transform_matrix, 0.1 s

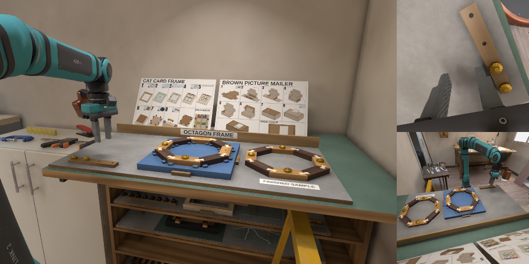R 454 194 95, 0 0 -100, -100 6 0, 34. Base. Camera -138 -461 338, 87 42 -26, 44 -90 1
matrix: -0.059 -0.998 0.004 0.454 -0.998 0.059 -0.005 0.194 0.005 -0.005 -1.000 0.095; gripper: 0.034
base: 0.000 0.000 0.000

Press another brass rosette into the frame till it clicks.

matrix: -0.053 -0.999 -0.001 0.414 -0.999 0.053 0.003 0.244 -0.003 0.001 -1.000 0.085
